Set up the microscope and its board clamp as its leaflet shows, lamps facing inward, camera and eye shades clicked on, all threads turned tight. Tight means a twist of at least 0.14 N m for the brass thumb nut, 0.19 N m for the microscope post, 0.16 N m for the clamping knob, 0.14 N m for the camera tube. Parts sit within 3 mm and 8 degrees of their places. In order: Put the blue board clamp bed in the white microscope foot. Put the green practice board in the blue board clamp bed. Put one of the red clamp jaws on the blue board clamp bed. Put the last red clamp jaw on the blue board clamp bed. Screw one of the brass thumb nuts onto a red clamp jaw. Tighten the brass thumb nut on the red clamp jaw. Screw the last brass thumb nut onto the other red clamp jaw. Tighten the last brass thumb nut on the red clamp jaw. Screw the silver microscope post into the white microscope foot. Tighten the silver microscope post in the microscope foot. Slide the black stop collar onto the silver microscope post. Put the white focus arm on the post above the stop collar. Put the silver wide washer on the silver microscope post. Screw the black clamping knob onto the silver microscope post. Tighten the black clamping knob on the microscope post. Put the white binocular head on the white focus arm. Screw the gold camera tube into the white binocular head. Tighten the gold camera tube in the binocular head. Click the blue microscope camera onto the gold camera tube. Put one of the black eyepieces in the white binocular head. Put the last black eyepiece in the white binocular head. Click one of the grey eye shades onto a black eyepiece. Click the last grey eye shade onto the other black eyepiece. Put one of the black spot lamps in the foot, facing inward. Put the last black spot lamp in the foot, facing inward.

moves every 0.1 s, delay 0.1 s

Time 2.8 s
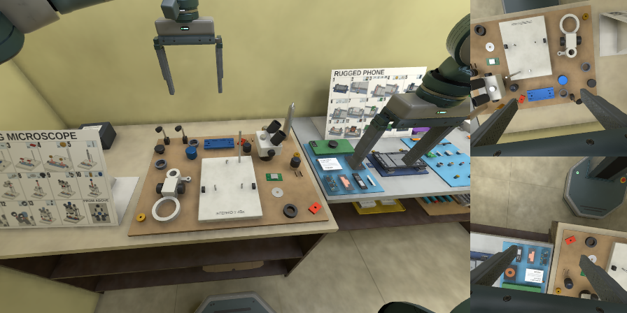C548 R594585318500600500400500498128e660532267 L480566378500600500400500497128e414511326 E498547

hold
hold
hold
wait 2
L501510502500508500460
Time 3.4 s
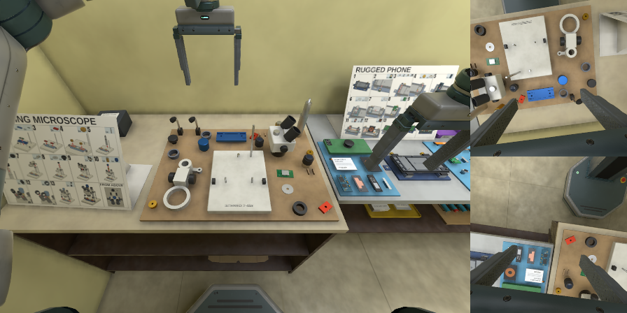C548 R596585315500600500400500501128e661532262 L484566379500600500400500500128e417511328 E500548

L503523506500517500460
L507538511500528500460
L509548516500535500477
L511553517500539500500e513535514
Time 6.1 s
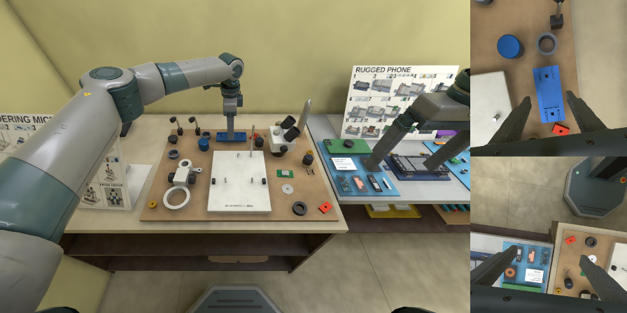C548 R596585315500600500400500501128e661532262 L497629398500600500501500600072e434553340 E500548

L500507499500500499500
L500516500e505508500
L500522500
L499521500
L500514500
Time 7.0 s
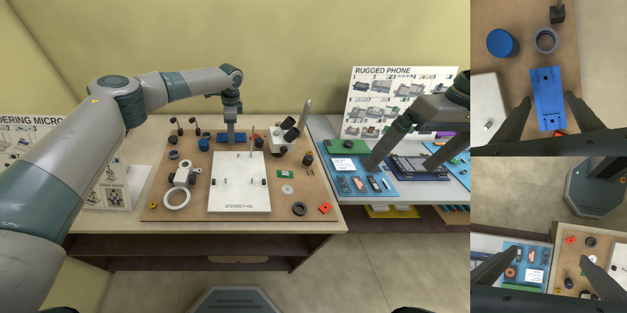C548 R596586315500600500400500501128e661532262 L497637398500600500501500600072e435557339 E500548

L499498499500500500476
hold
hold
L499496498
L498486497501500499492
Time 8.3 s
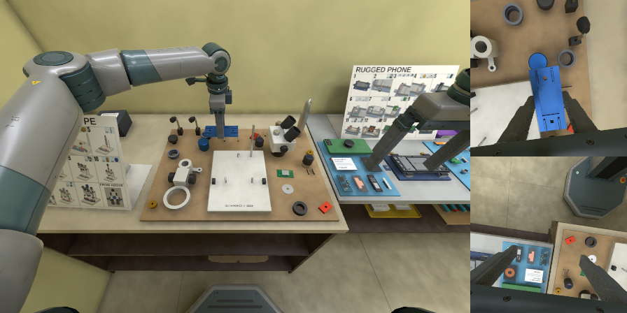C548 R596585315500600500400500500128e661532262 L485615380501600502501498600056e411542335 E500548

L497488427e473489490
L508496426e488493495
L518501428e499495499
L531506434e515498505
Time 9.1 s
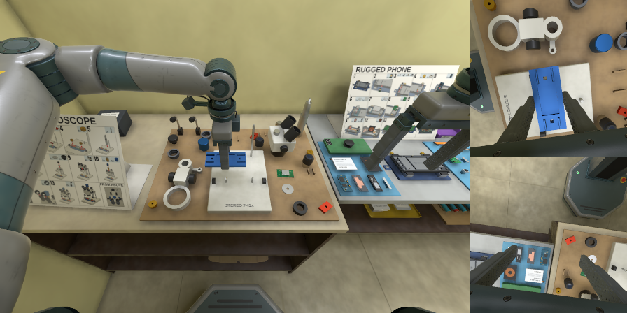C548 R596585315500600500400500501128e661532262 L497616343500600501500499600056e414539336 E500548

L522524483
L510519490
hold
hold
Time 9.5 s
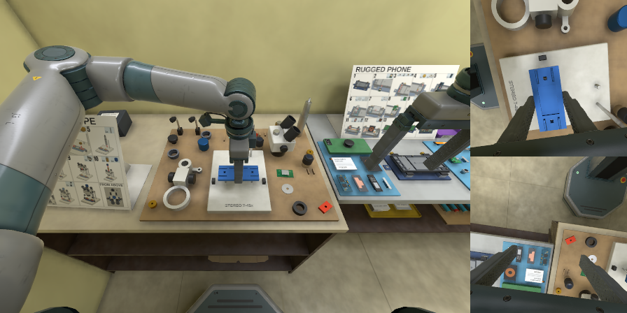C548 R596585315500600500400500501128e661532262 L504623337500600500501500600056e419544337 E500548

hold
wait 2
L499499500
L499501500
L499502500
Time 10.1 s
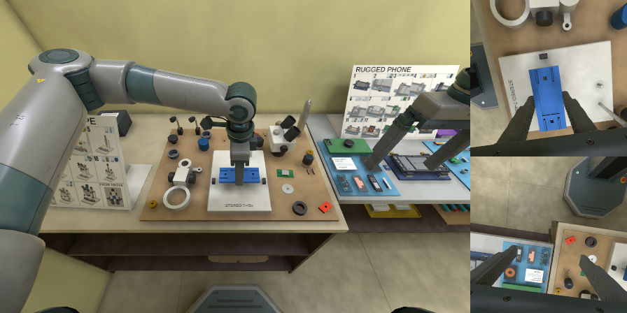C548 R596585315500600500400500501128e661532262 L504623337501600500501500600056e419544337 E500548

L499504500
L499505500
L499506499
L499507499
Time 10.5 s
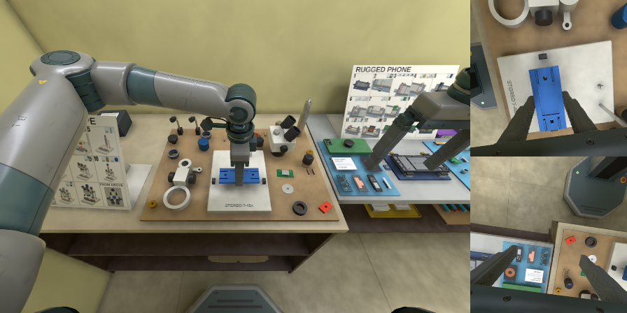C548 R596585315500600500400500501128e661532262 L504625338501600500501500600056e419545338 E500548

L499507499
L499507499
L499507499
L499507499
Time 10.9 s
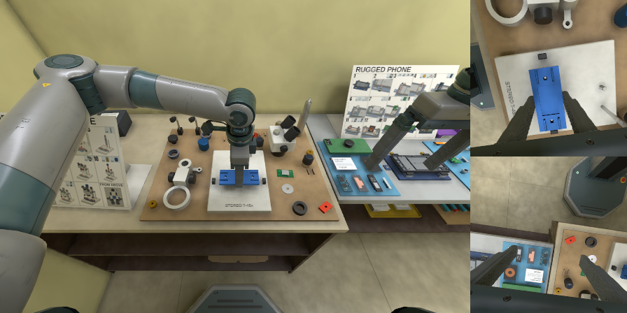C548 R596585315500600500400500501128e661532262 L504628338501600500501500600056e419547338 E500548

L499507499
L499506499
L499506499
L499506499
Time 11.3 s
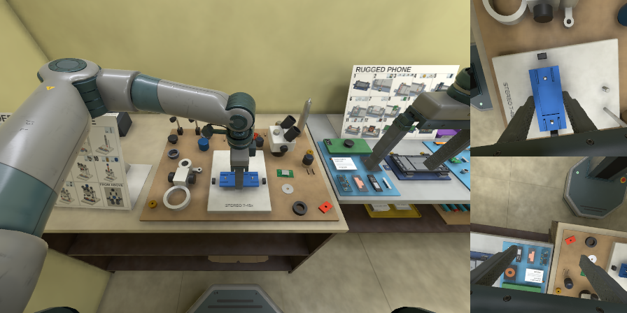C548 R596585315500600500400500501128e661532262 L504631338501600500501500600056e420549338 E500548

L499506499
L499507499
L499507499
hold
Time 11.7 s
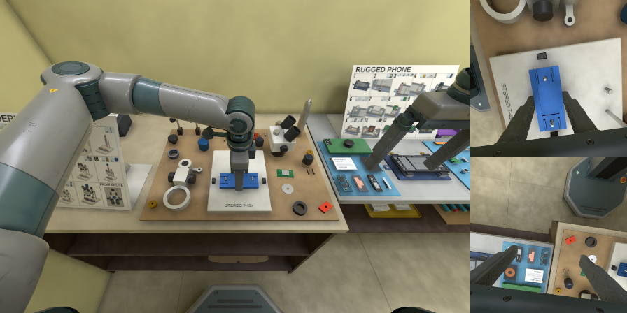C548 R596585315500600500400500501128e661532262 L504633338501600500501500600056e420550338 E500548

hold
L499502499
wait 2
R490506505500500500460 L499501499501500500510
R480513511500501500460 L499497499501500499507
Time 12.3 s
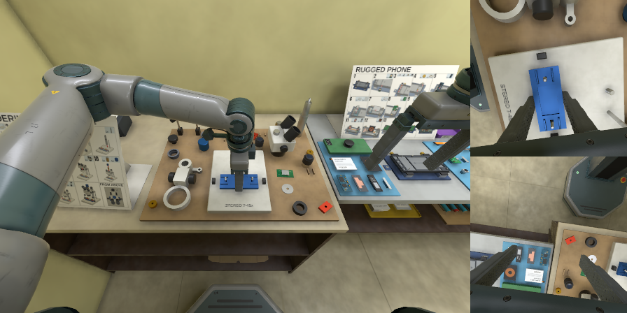C548 R596585316500600500400500501128e661532263 L504633338501600500501500600064e420551338 E500548

R467523520500501500460 L498486499e497488499
R458530527500502500460 L493472499
R453536531501502500460 L480460498500500500500
R450539533501502500483e468491559 L466454496
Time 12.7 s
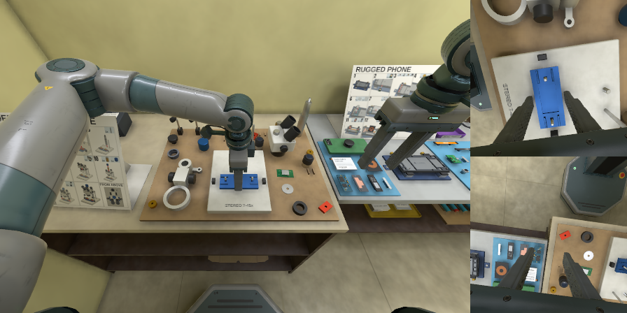C548 R585594323500600499400500502048e655529276 L502627337501600501501499600063e417546337 E500548

R449540534501502500500 L452453495
R448540535 L444454494
R448540535501502500500 L440455494
R449540535501502501500 L439456493
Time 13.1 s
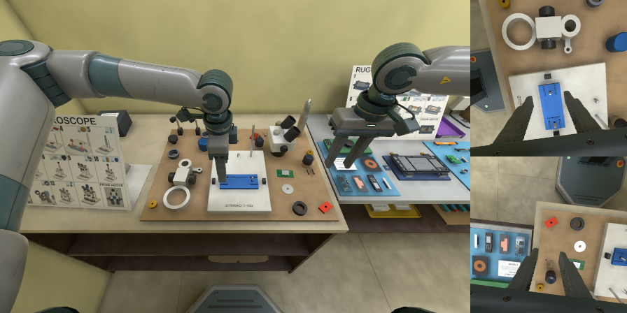C548 R570607334501600499400501504042e643528295 L487613336501600501501499600063e402537331 E500548

R449540535501502501500e455512554 L439456493
R450540535501502501500e453513551 L438457493
R454540532501502500500 L438457493
R460539527501502500500 L438457493
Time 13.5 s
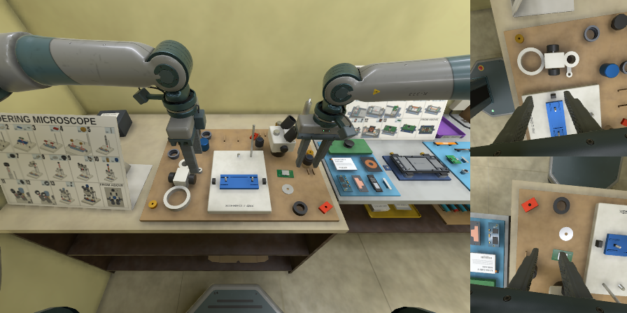C548 R555620345501600499400501506042e629531311 L468600334502600501501499600063e383531320 E500548

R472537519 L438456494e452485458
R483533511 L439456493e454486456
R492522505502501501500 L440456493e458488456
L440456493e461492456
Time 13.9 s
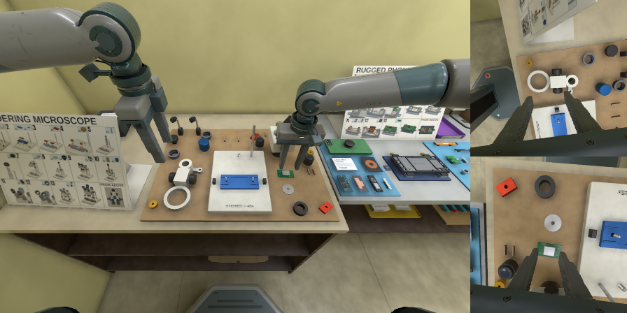C548 R548631350501600499400501508042e622537318 L447585333502600501501499600063e368527306 E500548

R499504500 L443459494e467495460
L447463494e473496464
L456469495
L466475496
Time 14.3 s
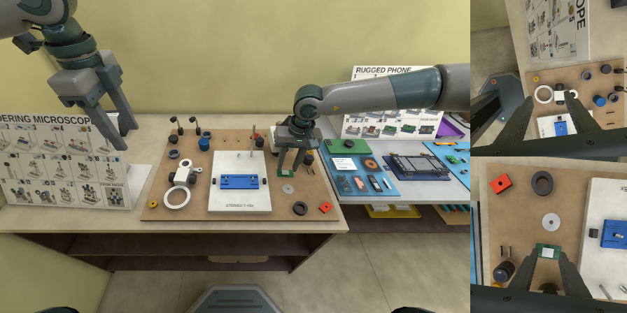C548 R547632350500600500400500508042e622538319 L431574332502600501501499600063e357525294 E500548

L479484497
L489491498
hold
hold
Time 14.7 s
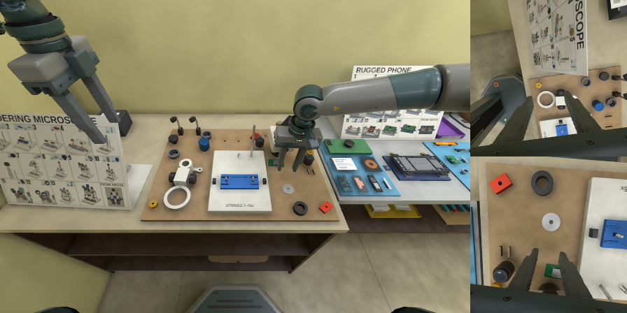C548 R547632350500600500400500508042e622538319 L427571331501600500501500600063e355525290 E500548

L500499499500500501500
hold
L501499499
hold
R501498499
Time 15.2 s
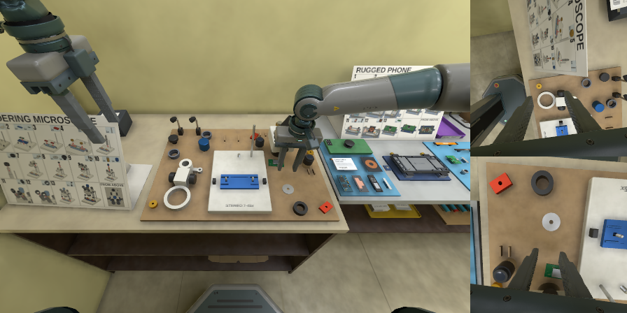C548 R547632350500600500400500508042e622538319 L426571331501600500501500600063e355525290 E500548

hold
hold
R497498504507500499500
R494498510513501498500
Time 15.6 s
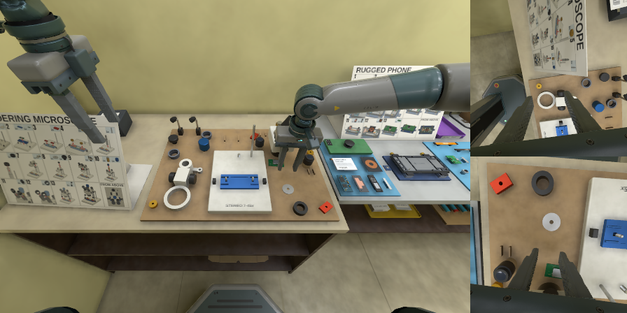C548 R547631351500600501400500508042e622538318 L427571331501600500501500600063e355525290 E500548

R491497514519501498500
R489497516522501498500
R489497516522501498500
R489497517523501498500e486500509
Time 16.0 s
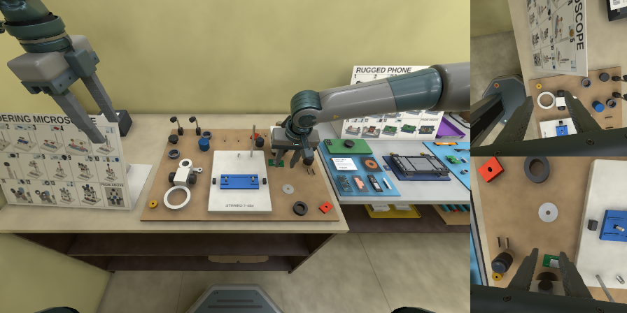C548 R544631356504597525400501510042e620537320 L427571331501600500501500600063e355525290 E500548

R490497517522501498500
R491498516522501499500
R493499511516501499500
R496499506
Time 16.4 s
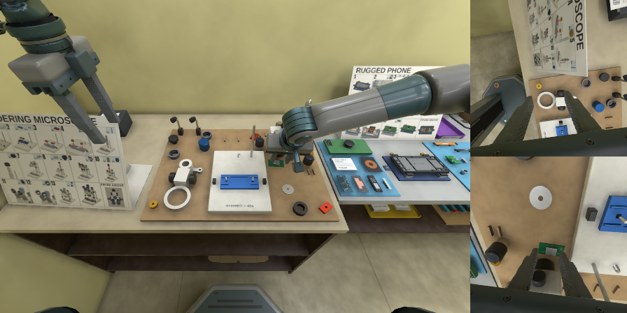C548 R542631361506590544401501511042e616538323 L427571331501600500501500600063e355525290 E500548

R499499502504500500500
R500499500
hold
hold
R501507503
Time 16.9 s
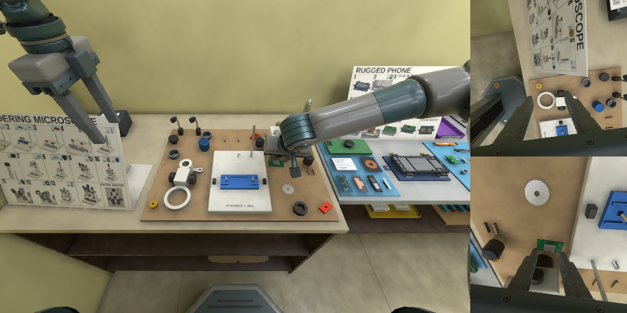C548 R541631361506588547401501511042e616539323 L427571331501600500501500600063e355525290 E500548

R501514507
R502519509
R502518509
R501512506
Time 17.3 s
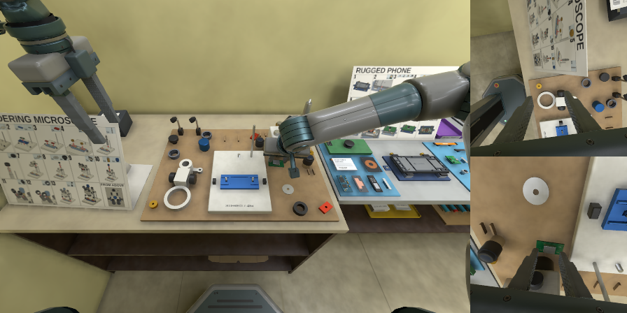C548 R541635364506588547401501511042e615542324 L427571331501600500501500600063e355525290 E500548

hold
hold
hold
hold
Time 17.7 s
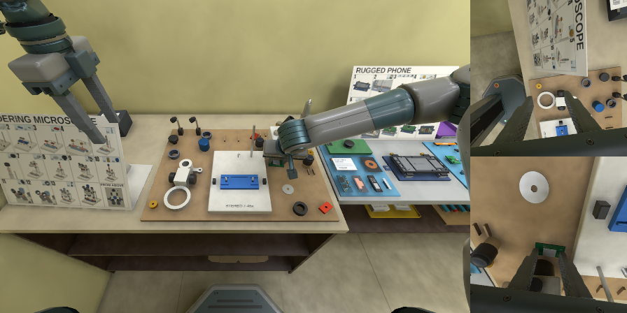C548 R541637365506588547401501511042e615543324 L427571331501600500501500600063e355525290 E500548

R501499499500500500477
hold
R501500499
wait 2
R500499499500500500494
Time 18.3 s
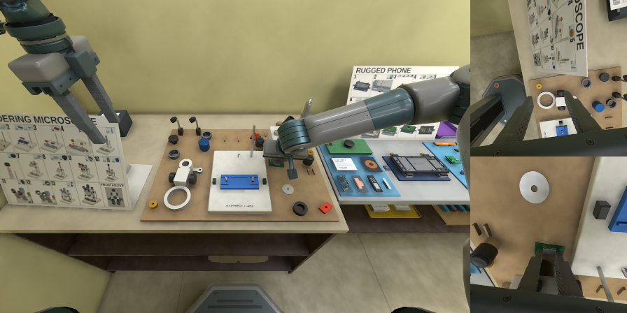C548 R542637365506588547401501511025e615543324 L427571331501600500501500600063e355525290 E500548

R500495494
R500486486
R499472478
R499457474500499500500e503470493
R489452473500498500500e497464496
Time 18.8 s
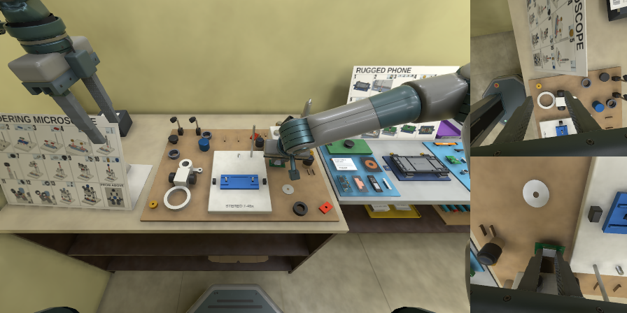C548 R541631360506588547401500511025e616539323 L427571331501600500501500600063e355525290 E500548

R474455474500497500500
R457467472500496500500
R445481471500496499500
R439491469500496500500
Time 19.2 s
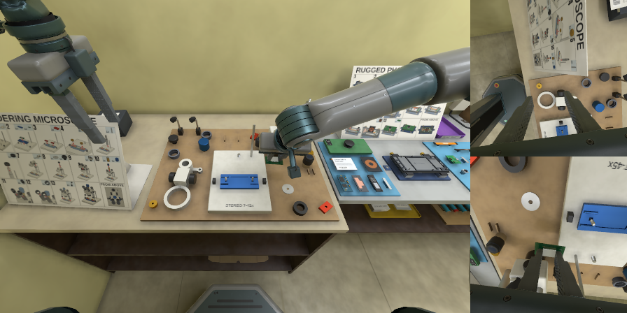C548 R528619351504588547400501507025e607530326 L427571331501600500501500600063e355525291 E500548

R436497468500496500500e430498527
R440502468500496500500e432501523
R445509471500496501500e436506519
R458517478e451514515
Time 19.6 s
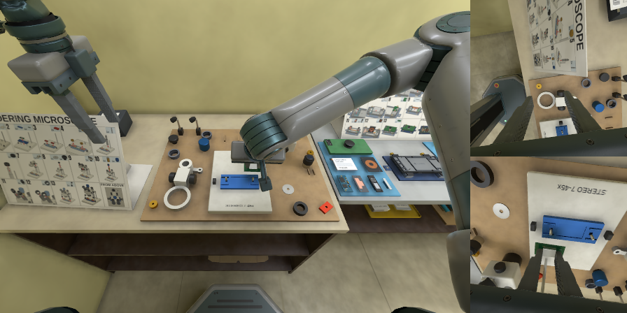C548 R512619343503588547400501503025e586530334 L427571331501600500501500600063e355525290 E500548

R474523486500497501500
R488522492
hold
hold
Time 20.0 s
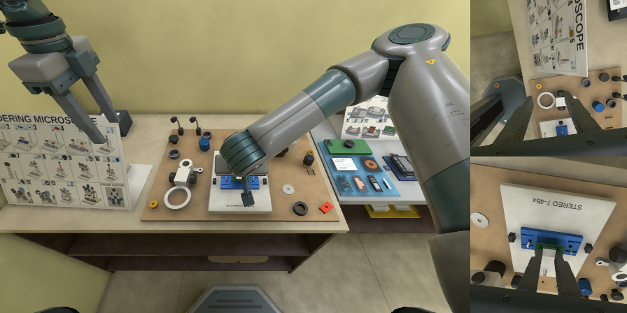C548 R505626339501588547400500501025e578535336 L427571331501600500501500600063e355525290 E500548

hold
R500500499
hold
hold
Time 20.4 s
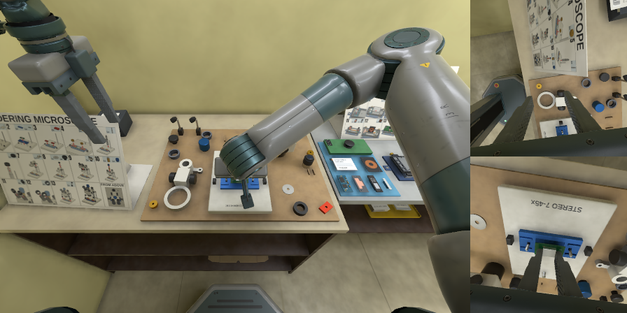C548 R505627339501588547400500501025e577536337 L427571331501600500501500600063e355525290 E500548

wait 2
R501500499
R502502499
R502504499
R502506499
R501507499
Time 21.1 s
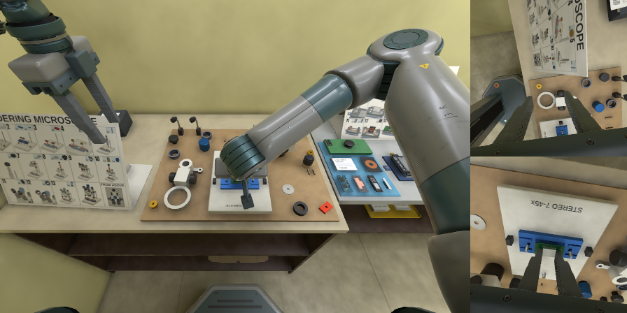C548 R505628339501588547400500501025e577537337 L427571331501600500501500600063e355525290 E500548

R501507499
R501507499
R501506499
hold
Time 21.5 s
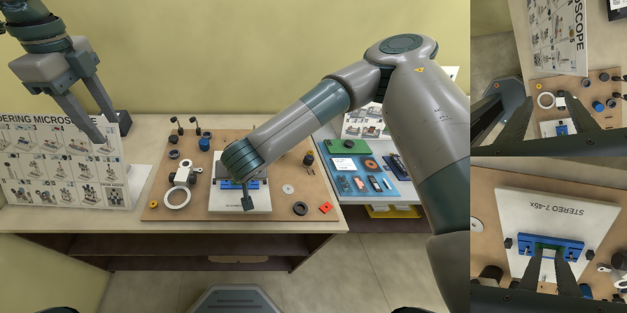C548 R505630339501588547400500501025e577539337 L427571331501600500501500600063e355525290 E500548

hold
hold
R501501499499500500510
R501498498500501500508
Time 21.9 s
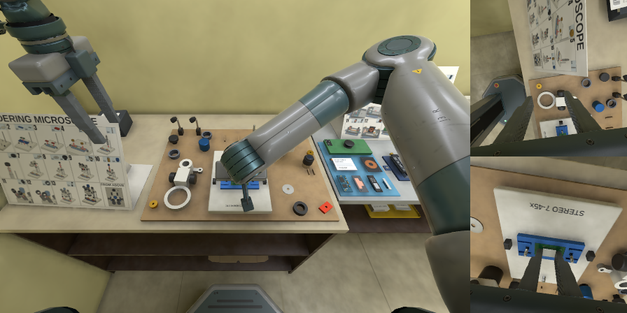C548 R505630339501588547400500501035e577539337 L427571331501600500501500600063e355525291 E500548

R504488493499503500500
R510479486497507500500
R526477481494512500500
R542482478491517501500
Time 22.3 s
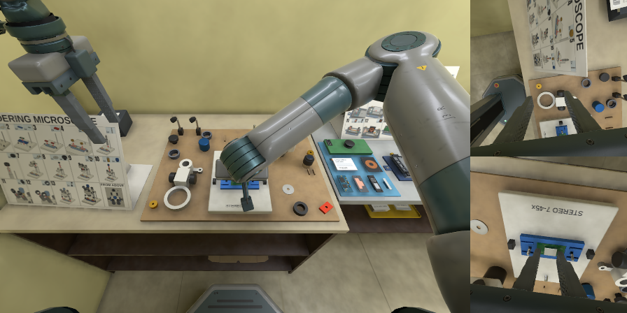C548 R507626336503589545400500506033e578536336 L427571331501600500501500600063e355525290 E500548

R556490479490521502500
R562496480489523502500e559498484
R563499481489524503500e565500480
R563500481488524503500e567501475
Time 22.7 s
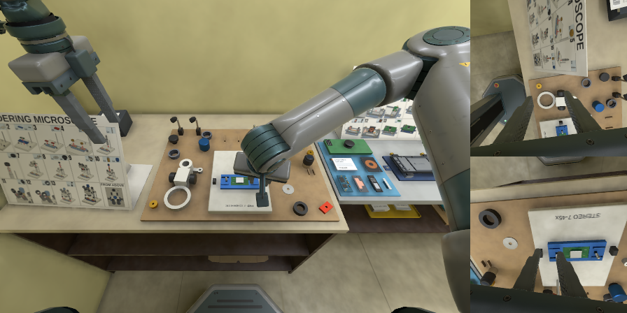C548 R527623329510594531405500532033e595534332 L427571331501600500501500600063e355525290 E500548

R563500481489524504500e572503469
R563501481489523505500e572507463
R563501481490523506500e574508456
R562502482490523506500
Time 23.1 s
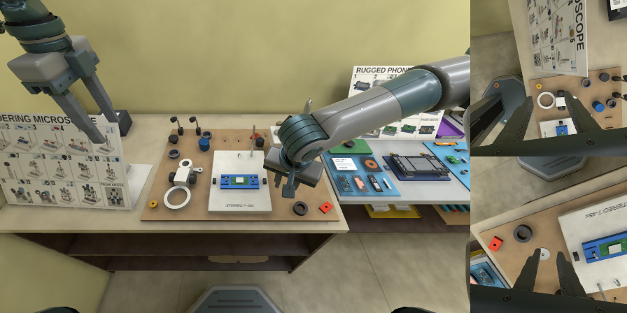C548 R544624324511598519415500552033e618536321 L427571331501600500501500600063e355525290 E500548

R561502482490523507500
R560503482491523507500
R558505482492523508500
R554509484493522507500
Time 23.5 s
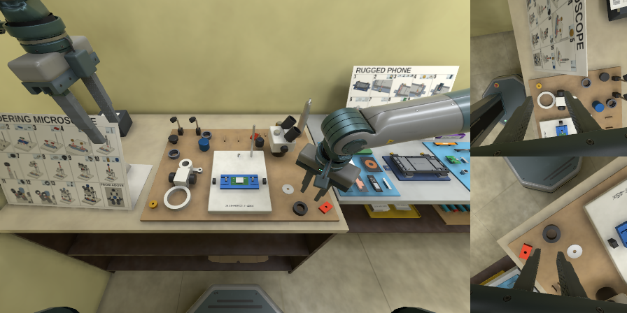C548 R563625319507600507430500572033e640540302 L427571331501600500501500600063e355525290 E500548

R541516487494519507500e541516448
R526521492495514505500
R513517495
R505511498499504501500
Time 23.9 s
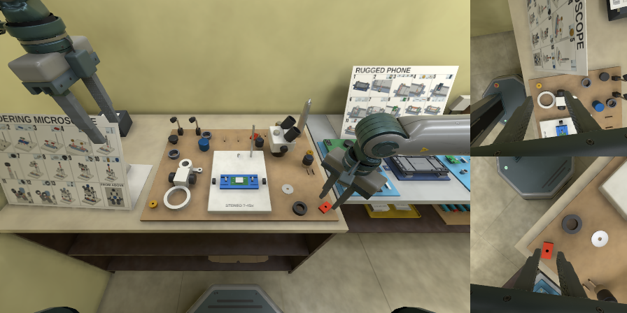C548 R573631316500600500444500583033e651545289 L427571331501600500501500600063e354525291 E500548

hold
hold
hold
hold
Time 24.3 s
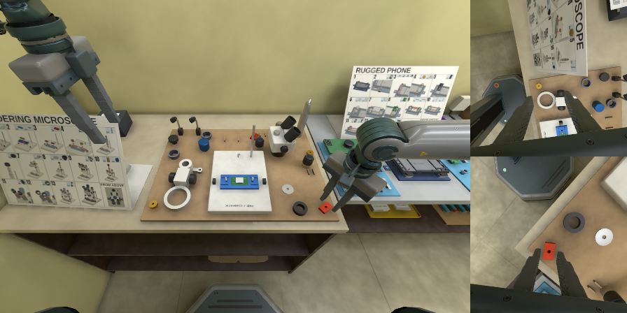C548 R574632316500600500445500583033e652546288 L427571331501600500501500600063e355525291 E500548

R500507499500500500507
R500514500
R500519500
R500518499
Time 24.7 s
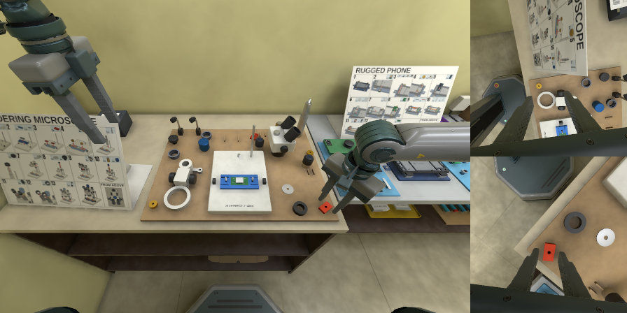C548 R574635316500600500445500583040e651547289 L427571331501600500501500600063e355525291 E500548

R500513499
hold
hold
hold
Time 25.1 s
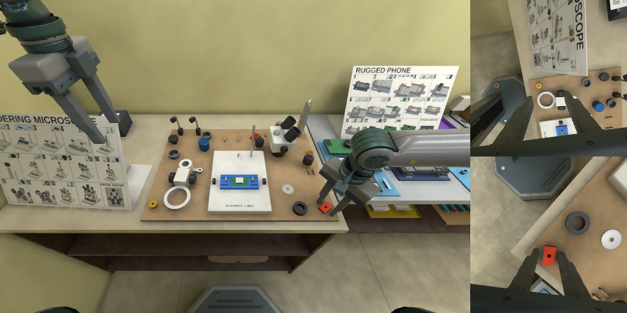C548 R574638316500600500445500583040e651549289 L427571331501600500501500600063e355525291 E500548

hold
R500499499500500500476
hold
hold
R500497499
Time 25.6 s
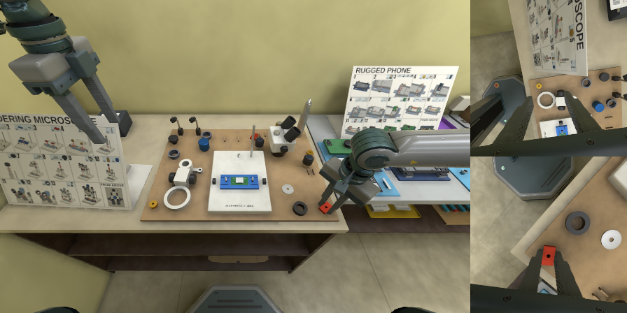C548 R574638316500600500445500583024e651549289 L427571331501600500501500600063e355525291 E500548

R499487499500502500500
R495475501500504500492
R483465506500508500500
R469461510500512500500e476475530
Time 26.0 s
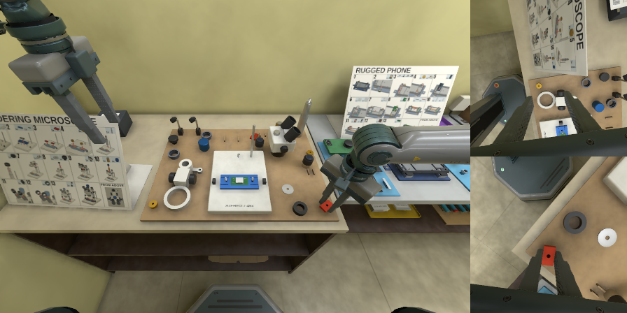C548 R572633317500600500448500585024e651547290 L427571331500600500501500600063e355525291 E500548

R454461516500514500500
R446465519500516500500
R440470521500517500500
R438476521500517500500e444479552
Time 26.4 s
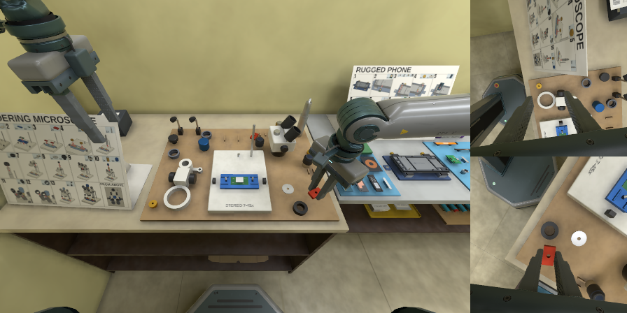C548 R558621322501600500462501593024e638538304 L427571331500600500501500600063e355525291 E500548

R435483522500517501500e439483550
R434488523501517501500
R433494523501517501500
R435498523501517501500
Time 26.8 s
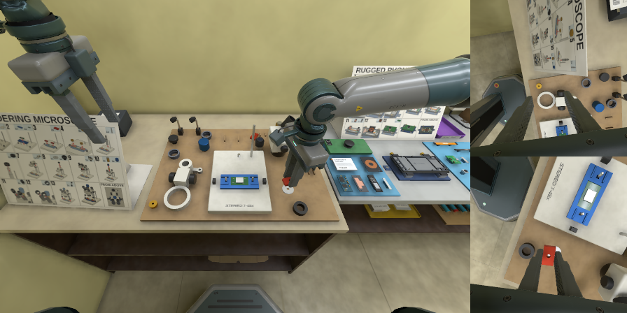C548 R535617331501600500483501598024e620533319 L427571331500600500501500600063e355525290 E500548

R439503521501516501500
R446507518501514501500e446503527
R459513514501511501500
R473517509501508500500
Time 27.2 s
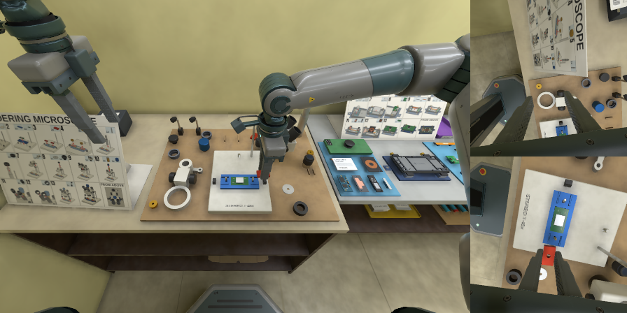C548 R520619336501600500496500600024e602534329 L427571331501600500501500600063e355525290 E500548

R485514505
hold
R499503500500501501500
hold
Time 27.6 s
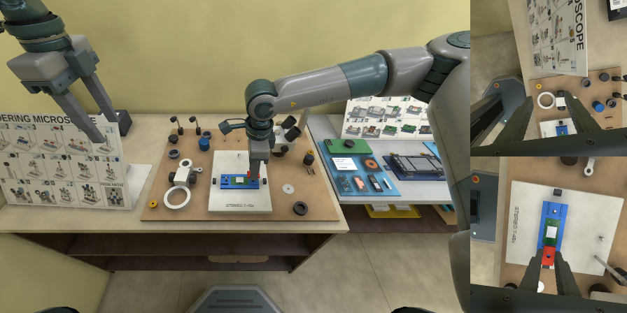C548 R516622338500600500500500600024e598536331 L427571331501600500501500600063e355525290 E500548

hold
hold
hold
R500501499
R500502499
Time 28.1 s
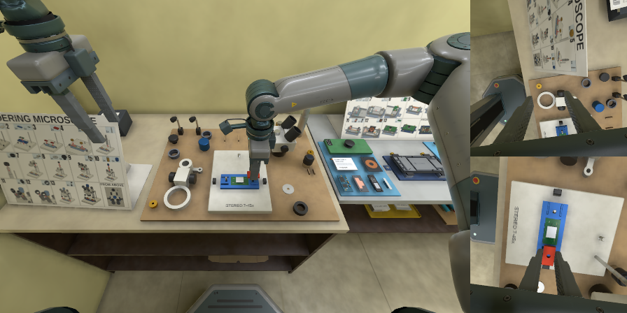C548 R516623338500600500501500600024e598536331 L427571331501600500501500600063e355525290 E500548

R500504499
R501505499
R501506499
R501507499
